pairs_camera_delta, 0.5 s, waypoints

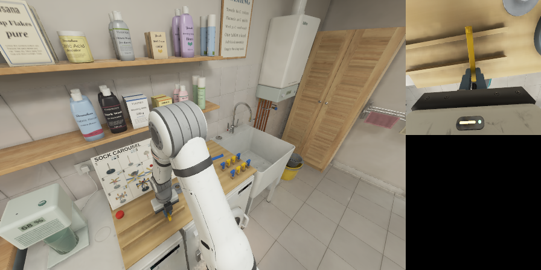R -169 377 704, -1 85 53, 83 -29 47, 11. Base. Camera 1658, 0 -85 -52

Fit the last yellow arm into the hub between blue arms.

position x=+42 y=-110 z=-52 rotation rx=+3.4 ry=+36.1 rz=+23.0 grip=-11 | base forward=+0 left=+0 turn_left=+0.0
